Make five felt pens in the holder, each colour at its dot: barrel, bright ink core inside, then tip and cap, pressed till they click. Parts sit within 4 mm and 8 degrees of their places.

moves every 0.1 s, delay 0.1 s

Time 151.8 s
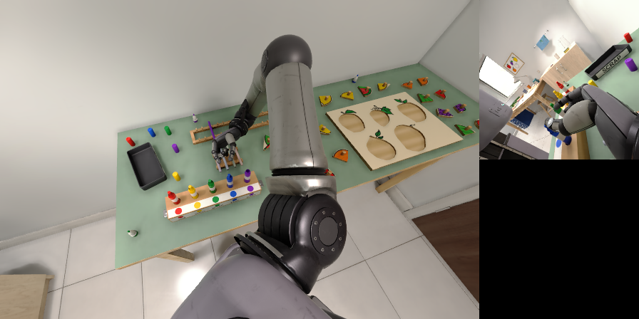C558 R491611322504498400404527496011t513523605i513556605m506537562r492534555e525544329 E452558

R492492535511532468500
R491493535511532468500
R491494534511532468500
R491495533511532468500
R491496532511532468500e465469470
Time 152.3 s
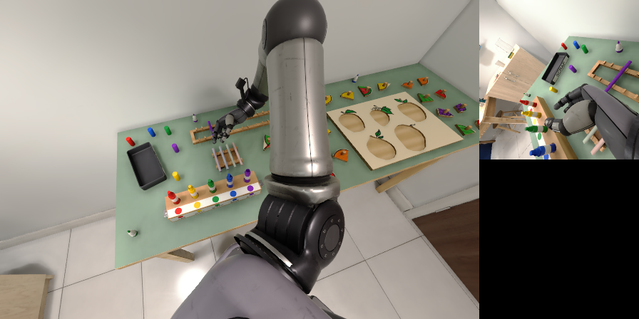C558 R486609337464520409433562540011t513523605i513556605m506537562r492534555e519528320 E452558

R490497532511532469500e458474468
R490498531511531469500
R489499531511531468500
R489500530511531468500
R488501529511532468500
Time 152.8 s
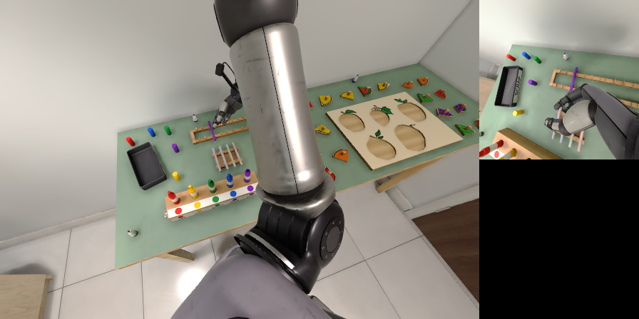C558 R482609351445553435489572568011t513523605i513556605m506537562r492534555e500520306 E452558

R487502529512532468500
R487504529512532468500
R486506528511532468500
R486508527511532469500e448544478
R485512526511532469500e459546487
